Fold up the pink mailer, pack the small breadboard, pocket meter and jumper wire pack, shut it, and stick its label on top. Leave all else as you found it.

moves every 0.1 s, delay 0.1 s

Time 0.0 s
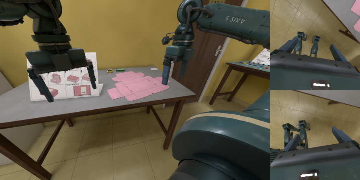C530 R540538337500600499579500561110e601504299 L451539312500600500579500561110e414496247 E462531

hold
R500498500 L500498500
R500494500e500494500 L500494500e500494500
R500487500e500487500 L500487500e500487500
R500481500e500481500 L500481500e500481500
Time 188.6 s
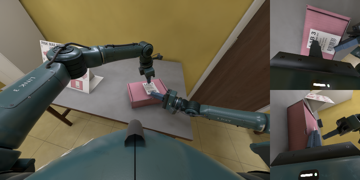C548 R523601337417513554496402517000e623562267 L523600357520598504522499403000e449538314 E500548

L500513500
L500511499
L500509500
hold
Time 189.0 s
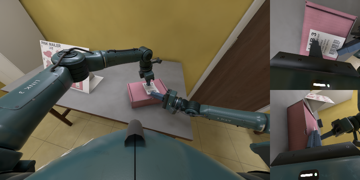C547 R523601337417513554496402517000e623562267 L523604357521598504522500403000e449540314 E500548

R500500500500500500513
R501497499
R501494497
R503495493
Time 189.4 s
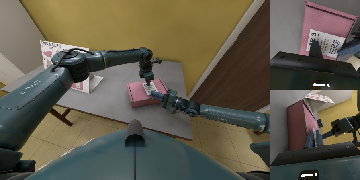C547 R523601337417513554496401517013e624561267 L523604358521598504522500403000e449540314 E500548

R506497491
R507499491
R506499490
R507499490
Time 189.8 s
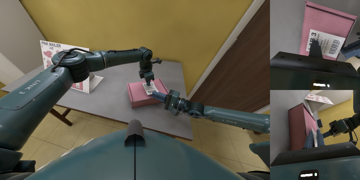C547 R525599333417513554496402517013e626559263 L523604358521598504522500403000e449540314 E500548

R506499490
R504500494
hold
hold
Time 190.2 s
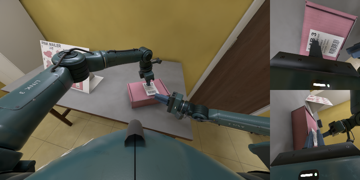C547 R527599330417513554496401517013e627558261 L523604358521598505522500403000e449540314 E500548

hold
hold
R507496496 L500502500
R515492492500500500520 L500497499
R522489490500501500500 L501492496
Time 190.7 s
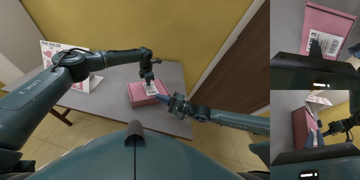C548 R530597328417513554496402517017e629555258 L523604357520598504522499403000e449540314 E500548

R526486491500502500500 L502489492
R531486494500503500500 L502493488
R535486498500504499500 L503498485
R536488500500505499500 L503502486e496495501
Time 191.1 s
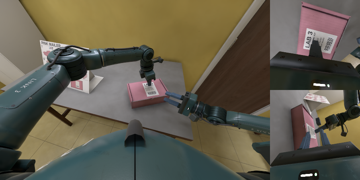C548 R543592326420513558496402517033e633545248 L524601353520598504522500403000e447538314 E500548

R535488501500505499500 L503504488
R530490501500504499500 L502506493
R525492501501503500500 L501508496
R519495501501503500500 L500509499
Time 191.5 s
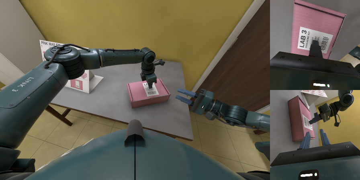C548 R556587326424514563496402517033e634539239 L524603349520598504522500403000e446537314 E500548

R514496501 L500507499
R507497500 L500504500
L500502500
L501496498
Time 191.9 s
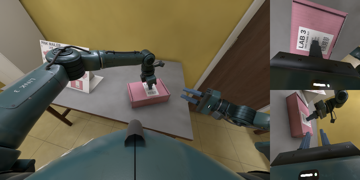C547 R560586326425514564496401516033e634537237 L524604349521598505522500403000e446538314 E500548

L502489494
L503488486
R500500500 L504494480
L504503480
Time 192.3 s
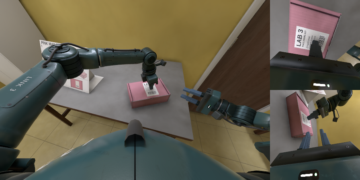C548 R560586326425514564496401516033e634537237 L526601344521598504522500403000e445536314 E500548

L504507485
L502510491
L501510496
L500508499
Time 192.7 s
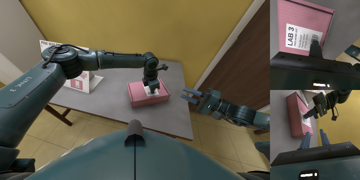C548 R560586326425514564496401516033e634537237 L527604340521598504522500403000e445537314 E500548

hold
hold
L498487499e498490500
L494472498500500500540e492482500
